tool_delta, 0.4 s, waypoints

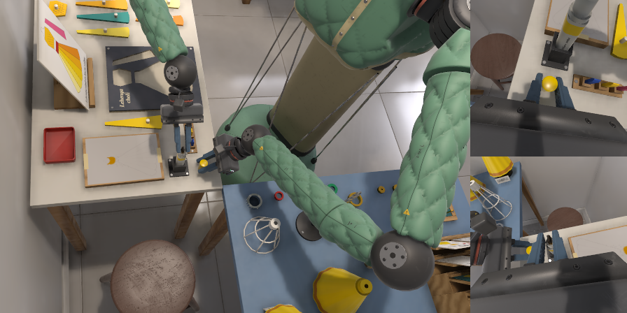R 78 1029 492, 14 63 -76, -98 0 -18, 15. L 147 1142 491, -63 77 -11, -18 0 98, 24. Camera 1171, 20 89 41, 98 -22 0

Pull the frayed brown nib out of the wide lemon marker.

R502500499500500500485 L500500498500500500518
